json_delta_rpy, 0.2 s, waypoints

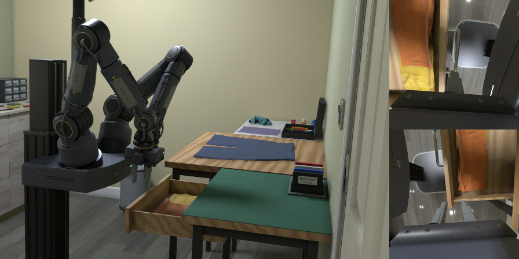R 317 -196 859, -11 17 -98, 99 0 -11, 36. L 253 49 805, -5 0 -100, -100 0 5, 0. Base. Camera 868 -1671 1305, -24 96 -16, 97 25 5

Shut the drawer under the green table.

{"right": {"position": {"x": -0.8, "y": 0.0, "z": 0.3}}, "left": {"position": {"x": 0.1, "y": -0.1, "z": -2.9}, "rotation": {"roll": 0.0, "pitch": -0.1, "yaw": 0.0}, "grip": 0.02}, "base": {"forward": -0.1, "left": 0.0, "turn_left": 0.0}}
